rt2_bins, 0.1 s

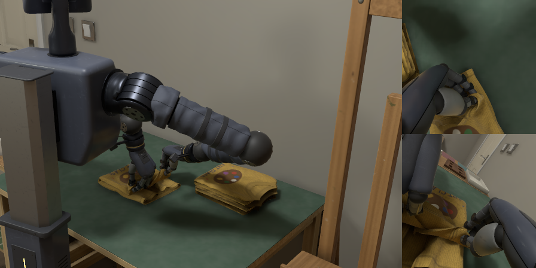R 414 -113 50, 12 40 -91, 41 81 41, 0, tips 15 36 124, 22 52 126, 3 49 126, -13 49 122, -28 52 110. L 268 -74 50, 13 45 -88, 7 88 46, 0, tips 17 -45 124, 23 -59 126, 4 -53 126, -13 -50 122, -28 -52 110. Base. Camera -1030 -872 858, 85 37 -38, 41 -91 3

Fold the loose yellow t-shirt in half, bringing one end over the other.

0 128 127 128 126 128 127 166 127 114 129 128 138 128 128 141 129 129 138 127 130 134 127 128 127 128 125 129 130 164 128 142 129 128 120 128 128 123 128 128 124 127 130 123 127 128 128 128
